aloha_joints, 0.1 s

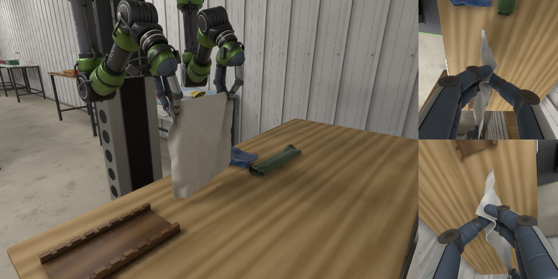R joints 0 -5 135 -1 -84 -164, 471 -202 1131, 13 16 -98, -97 23 -9, 0, tips 0 -2 145, 12 3 147, -12 4 147. L joints -31 3 127 -17 -87 -147, 470 7 1136, 10 -18 -98, 99 8 9, 0, tips 0 4 145, 12 -3 146, -12 -6 148. Torso joints 788. Base. Camera 974 -609 1279, -65 68 -34, 73 69 -1
[-0.544, 0.057, 2.214, -0.301, -1.515, -2.561, 0.00, 0.000, 0.004, 0.145, 0.012, -0.003, 0.146, -0.012, -0.006, 0.148, 0.003, -0.085, 2.354, -0.024, -1.464, -2.854, 0.00, 0.000, -0.002, 0.145, 0.012, 0.003, 0.147, -0.012, 0.004, 0.147, 0.788, 0.000, 0.000, 0.000]

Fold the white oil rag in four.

[-0.520, 0.067, 2.165, -0.281, -1.489, -2.581, 0.00, 0.000, -0.027, 0.124, 0.012, 0.020, 0.133, -0.012, 0.021, 0.132, -0.007, -0.067, 2.294, -0.026, -1.442, -2.872, 0.00, 0.000, 0.027, 0.124, 0.012, -0.022, 0.132, -0.012, -0.020, 0.133, 0.788, 0.000, 0.000, 0.000]
